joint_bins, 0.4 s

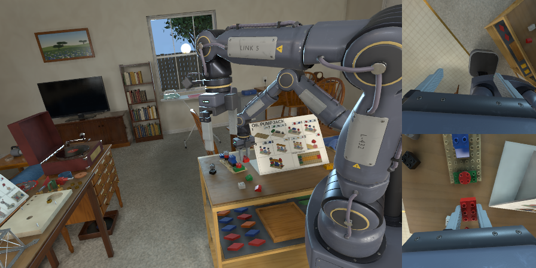R joints -8 50 -23 79 -2 50 27, 560 -265 119, 0 0 -100, -55 -84 0, 30. L joints -1 -3 9 88 -19 98 8, 353 273 462, 0 0 -100, 0 -100 0, 110. Torso joints 577. Base. Camera 68 721 661, 59 -74 -33, -80 -59 -11

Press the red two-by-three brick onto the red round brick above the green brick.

147 157 132 68 132 156 121 0 128 128 128 128 128 128 128 255 128 128 128 128
